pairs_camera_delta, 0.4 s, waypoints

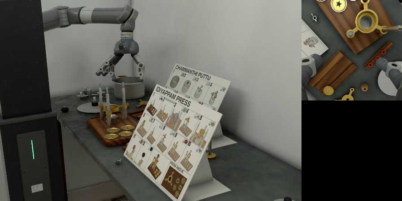R -114 -109 1912, -3 99 11, -96 -6 26, 106, tips 0 -71 176, 30 125 157, 0 59 178, -30 121 161. Base. Camera 1437, -3 -96 -29

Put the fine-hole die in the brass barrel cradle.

position x=+38 y=-34 z=+41 rotation rx=-0.5 ry=-31.8 rz=-9.7 grip=-31 thumb thumb_x=+0 thumb_y=+14 thumb_z=-1 index index_x=+0 index_y=+0 index_z=+0 middle middle_x=+0 middle_y=-19 middle_z=-10 ring ring_x=+0 ring_y=+4 ring_z=-3 | base forward=+0 left=+0 turn_left=+0.0
